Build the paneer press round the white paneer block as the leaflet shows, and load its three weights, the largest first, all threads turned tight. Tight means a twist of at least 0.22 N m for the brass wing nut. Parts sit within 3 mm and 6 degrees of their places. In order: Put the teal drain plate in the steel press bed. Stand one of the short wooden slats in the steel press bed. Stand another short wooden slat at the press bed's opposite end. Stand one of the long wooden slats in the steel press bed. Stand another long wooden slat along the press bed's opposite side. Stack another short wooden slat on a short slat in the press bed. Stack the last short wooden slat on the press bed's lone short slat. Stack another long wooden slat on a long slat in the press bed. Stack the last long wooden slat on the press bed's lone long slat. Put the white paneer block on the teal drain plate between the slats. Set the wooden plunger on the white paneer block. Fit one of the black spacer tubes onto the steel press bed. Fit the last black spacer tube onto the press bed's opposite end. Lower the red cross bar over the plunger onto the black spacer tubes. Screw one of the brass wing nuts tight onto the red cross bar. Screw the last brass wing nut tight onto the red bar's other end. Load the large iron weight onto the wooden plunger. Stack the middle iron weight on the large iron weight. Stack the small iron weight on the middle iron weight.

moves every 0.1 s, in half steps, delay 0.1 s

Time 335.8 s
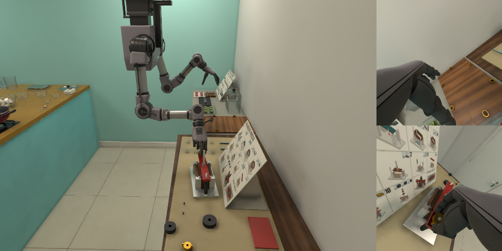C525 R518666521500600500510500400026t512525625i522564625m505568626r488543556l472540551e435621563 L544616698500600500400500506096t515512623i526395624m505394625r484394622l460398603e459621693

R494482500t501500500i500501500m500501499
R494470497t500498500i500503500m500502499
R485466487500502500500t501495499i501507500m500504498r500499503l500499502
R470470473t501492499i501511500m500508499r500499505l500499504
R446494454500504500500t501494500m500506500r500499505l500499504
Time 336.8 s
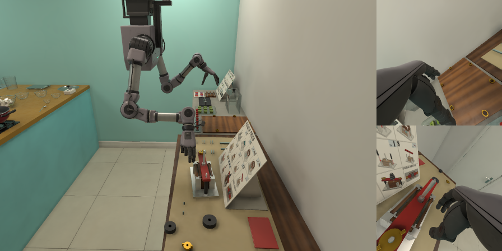C525 R502665498499600500502500400045t515517624i523577625m505577625r489540565l473538559e421612538 L543616698500600500400500506096t515512623i526395624m505394625r484394622l460398603e459621693

R512514431
R513510452499504499500
R506506478
hold
hold
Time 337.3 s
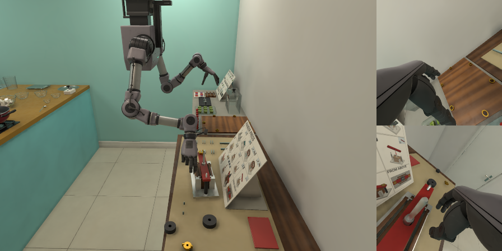C525 R504668487500600500498500400045t515517624i523577625m505577625r489540566l473538560e425609533 L543616698500600500400500506096t515512623i526395624m505394625r484394622l460398603e459621693

hold
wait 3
R500500503
hold
hold
hold
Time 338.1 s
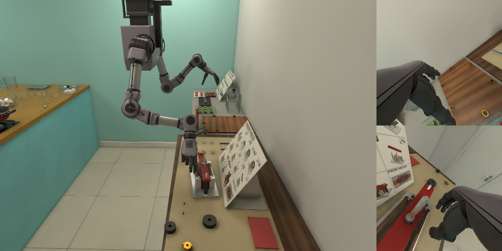C525 R504668488500600500498500400045t515517624i523577625m505577625r489540566l473538560e425610533 L543616698500600500400500506096t515512623i526395624m505394625r484394622l460398603e459621693

B500499500
B500492500
B500481500
B500467501
R500498494 B500454501
B501445501
